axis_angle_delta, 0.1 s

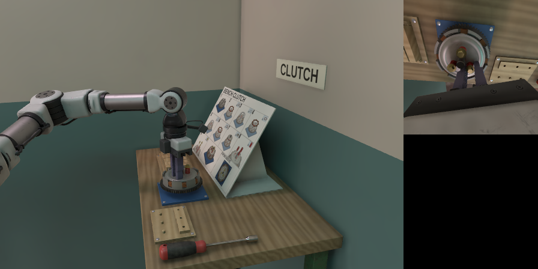R 744 43 74, 0 0 -100, -5 -100 0, 17. Base. Camera 345 -682 464, 53 79 -31, 82 -57 -2

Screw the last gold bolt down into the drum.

position: 0.1 0.0 0.2; rotation: -0.02 -0.39 -0.92 0.6; gripper: 3.2
base: 0.0 0.0 0.0
